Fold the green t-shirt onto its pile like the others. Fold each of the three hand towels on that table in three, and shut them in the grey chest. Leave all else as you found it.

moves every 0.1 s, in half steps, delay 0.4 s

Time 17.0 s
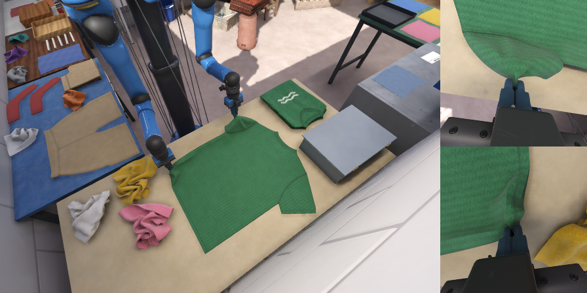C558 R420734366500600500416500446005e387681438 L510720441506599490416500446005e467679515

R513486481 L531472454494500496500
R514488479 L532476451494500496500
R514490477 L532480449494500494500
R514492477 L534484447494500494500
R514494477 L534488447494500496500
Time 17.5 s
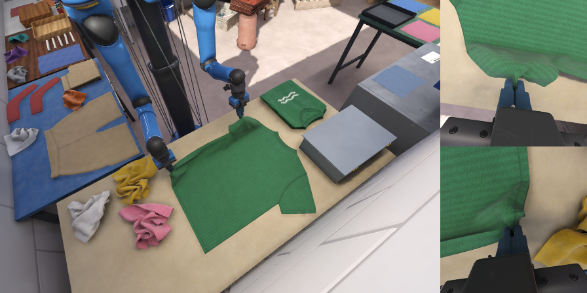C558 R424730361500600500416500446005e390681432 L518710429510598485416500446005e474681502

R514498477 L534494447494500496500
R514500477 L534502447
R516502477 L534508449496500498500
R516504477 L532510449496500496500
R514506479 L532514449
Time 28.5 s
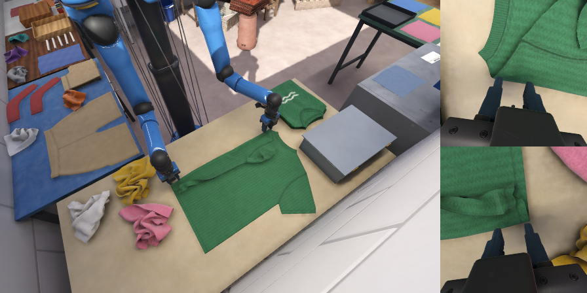C558 R428739348500600501416500446035e395679420 L556739425499600500416499446034e497678478

R500508500 L500510500
R500512500 L500512500
R500514500 L500512500
R500514500 L500512500
R500510500 L500510500
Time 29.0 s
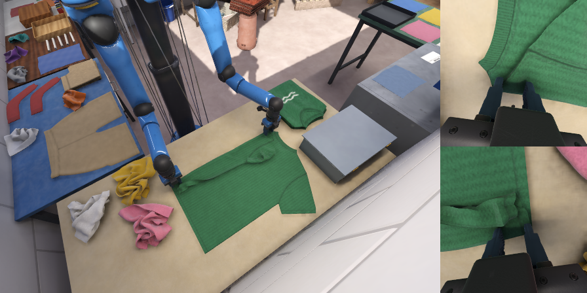C558 R429743347500600500416500446035e396679419 L558743424500600500416500446034e499677477

R498508500 L500508500
hold
hold
R500504500
hold
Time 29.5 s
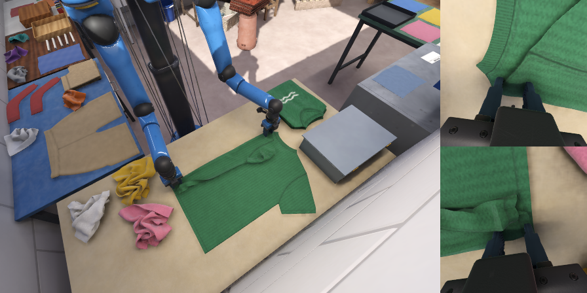C558 R429746347500600500416500446035e396679419 L558747424500600500416500446034e499677477

hold
R498504504 L496506504
R495504508 L495506508
R491504517 L491504517
R490504521 L488504521
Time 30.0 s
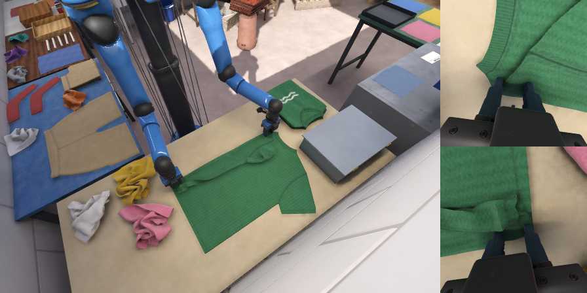C558 R429746347500600500416500446035e396679419 L558746424500600500416500446034e499677477

R488504523 L486506523
R488504523 L488504523
R490504521 L490504521
R493504515 L491506515
R497504508 L495506508
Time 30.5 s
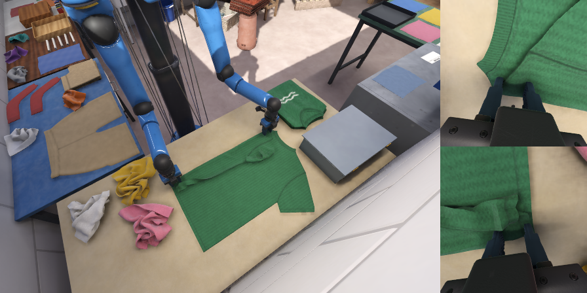C558 R427746350500600500416500446035e394680423 L556746428500600499416500446034e496678480

hold
R498504504
hold
hold
R497504510 L495504510
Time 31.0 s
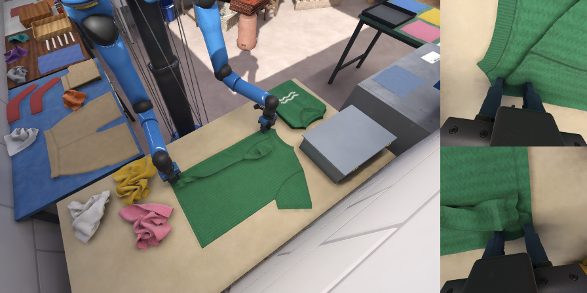C558 R426747353500600500416500446035e393680425 L554747431500600499416500446034e494679482

R492504521 L492504521
R487502535 L487504535
R483504545 L483504543
R484504547 L480506548
R484502547 L482506550
R484504547 L482504548
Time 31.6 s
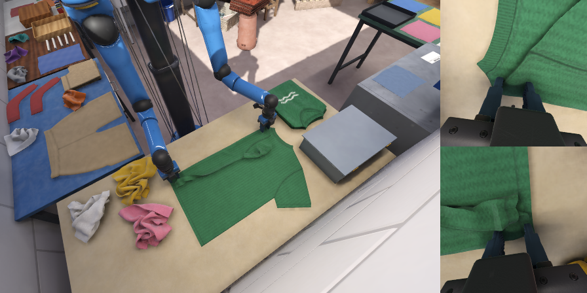C558 R425747355500600500416500446035e392680427 L554746433500600500416500446034e493679484

R484504547 L481504546
R484502547 L482506548
R482504548 L482506548
R482504548 L482504548
R484502549 L482504548
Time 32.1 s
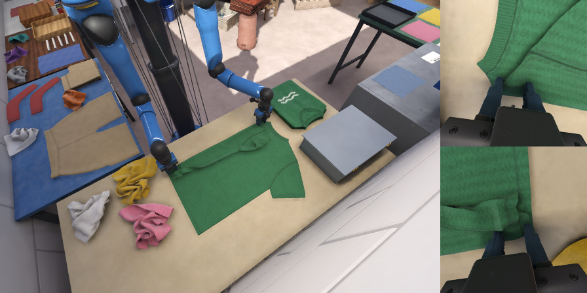C558 R420746369500600500416500446035e386681441 L549746446500600499416500446034e483681492

R484502549 L482506548
R484504547 L482506548
R484504547 L482504548
R484502547 L482504548
R482502548 L482506548
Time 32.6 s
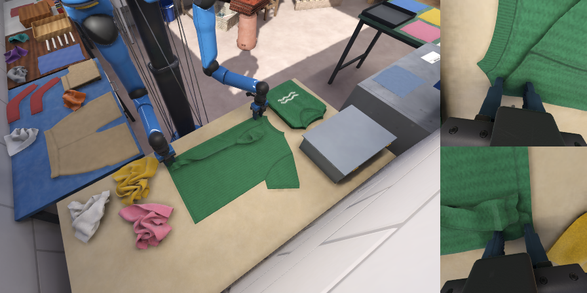C558 R415746381500600500416500446035e380680452 L544747459500600499416499446034e475681498

R483502545 L481504546
R487502539 L486504533
R490504529 L491506519
R493502517
L498504504
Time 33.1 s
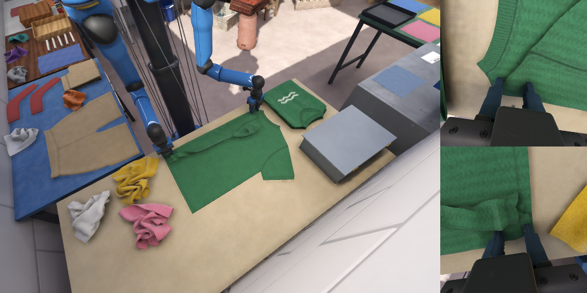C558 R411746393500600500416500446035e374677463 L540746471500600499416499446034e466680500

hold
hold
hold
R500486502 L498488498500500500503
R500470502500500500504 L498472494500500500508
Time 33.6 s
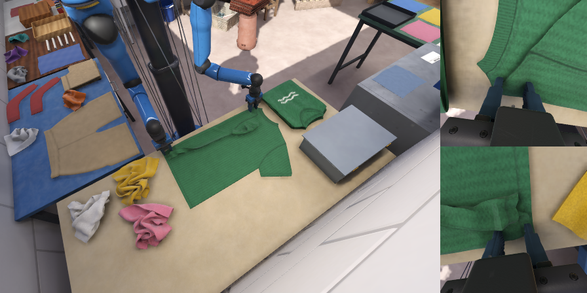C558 R410746397500600500416500446035e371675466 L539747473500600500416500446034e464680501

R502460500 L495460486
R502456500502500500507 L489456481502500500512
R502460502 L478460474
R502466502500500500510 L468466468500500500505
R504470504 L457470463
R504474506500498500503 L449474458500500500504
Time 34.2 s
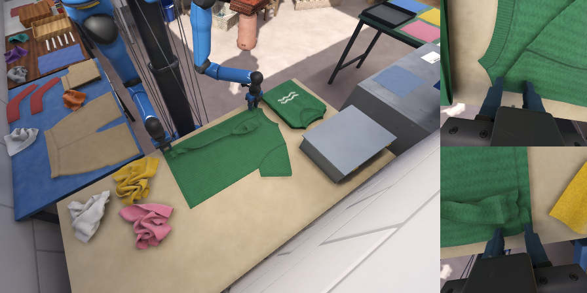C558 R410740397500600500416500446035e371675467 L538740471500600500416500445038e464680502

R507480508 L438480453
R509486507 L432486451
R506492506 L441492458498502502500
R504496504 L454498469
L473500482500500502500
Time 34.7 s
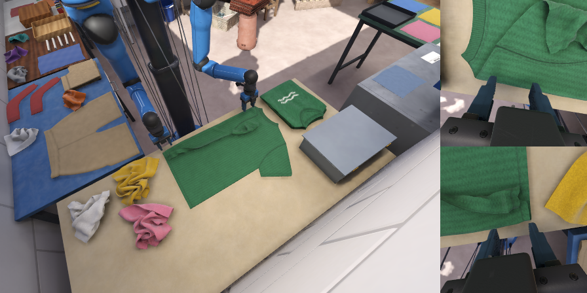C558 R411731398500600500416500445048e370675467 L527731461501600501416501445054e462679508

R502500502500500500503 L492500495500500502503
hold
hold
hold
R500500500500500500503 L500500498500500500503
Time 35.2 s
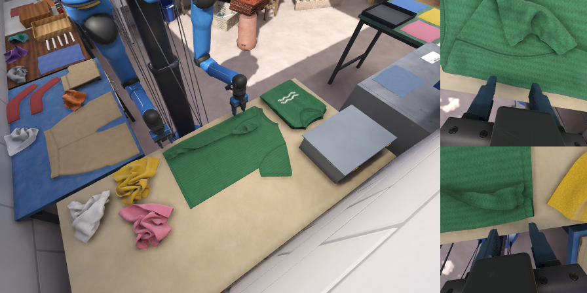C558 R412729399500600500416500445048e369675466 L515730453500600501416501446054e463678513

hold
hold
hold
R500510502500500500495 L498510496500500500496
R498524502500500500488 L495522492500500500489
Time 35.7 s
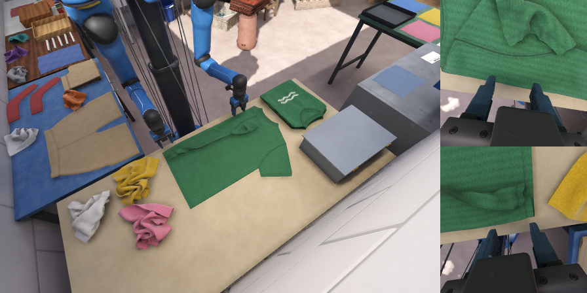C558 R412729399500600500416500445051e369675466 L515730452500600501416500446057e464678513

R498536502 L495536488
R500544502500500500497 L499546482
R502548502 L502548480
R504546500 L505546482
R506536498 L507536483
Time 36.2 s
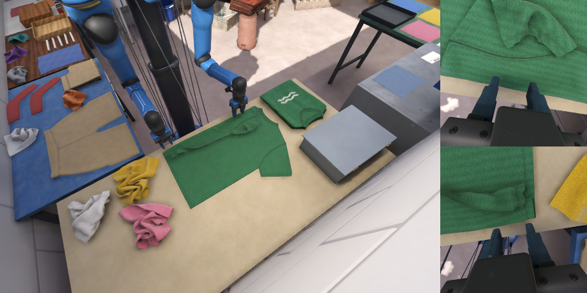C558 R412734400500600500416500445039e368675466 L514735451500600501416500446046e465679513

R504524496 L507524485498500500497
R506512494 L509512485
R507504489 L513504481
R511500481 L520500470
R512500477 L525498460
